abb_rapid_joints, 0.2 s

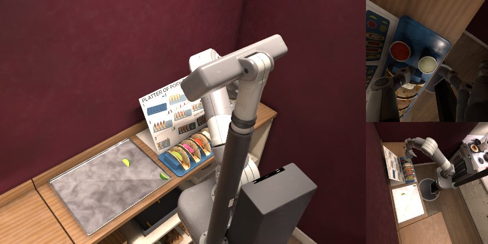R joints 3 49 -43 102 30 55 58, 513 -322 961, 1 -1 -100, -78 -63 0, 59, tips 0 -42 176, 30 122 160, 0 40 178, -30 120 161. Torso joints 862. Base. Camera -422 524 2083, 63 -39 -67, -48 -87 5
MoveAbsJ [2.9,48.9,-43.4,101.9,29.9,55.3,58.2], vmax, fine, tool0;
g_MoveTo 59.1;
Set_thumb [0.0,-42.2,176.0];
Set_index [30.3,121.5,159.8];
Set_middle [0.0,40.2,178.1];
Set_ring [-30.3,120.3,160.7];
Set_torso [862.1];
Set_base [0.0,0.0,0.0];

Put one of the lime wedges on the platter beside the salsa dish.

MoveAbsJ [-1.9,45.5,-45.7,104.7,27.5,56.5,61.3], vmax, fine, tool0;
g_MoveTo 59.5;
Set_thumb [0.0,-41.8,176.1];
Set_index [30.3,124.8,157.1];
Set_middle [0.0,40.6,178.2];
Set_ring [-30.3,124.8,157.5];
Set_base [0.2,0.1,0.0];
